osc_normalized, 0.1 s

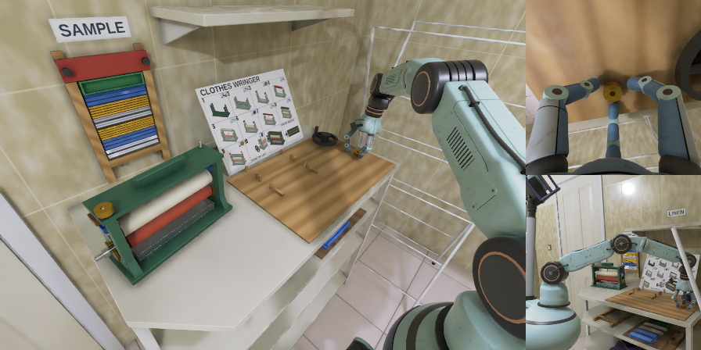R 450 -481 29, 5 10 -99, 76 -64 -3, 46, tips 0 -31 146, 27 16 146, -27 15 146. Base. Camera 102 371 524, 57 -56 -60, -68 -73 3

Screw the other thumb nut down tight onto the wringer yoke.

[0.000, 0.000, 0.000, 0.000, 0.000, 0.000, 0.43, 0.000, 0.034, 0.000, -0.028, -0.016, 0.000, 0.034, -0.024, 0.001, 0.000, 0.000, 0.000]
